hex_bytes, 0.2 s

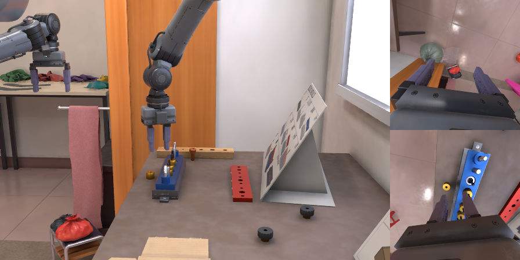R -108 363 1216, 0 100 0, 95 0 31, 36. L -481 217 1406, 0 100 0, -100 0 -5, 94. Base. Camera 466, 0 25 97, 100 0 0

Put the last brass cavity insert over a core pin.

83F77B8437FD8016829E8800800800800800800000800800800
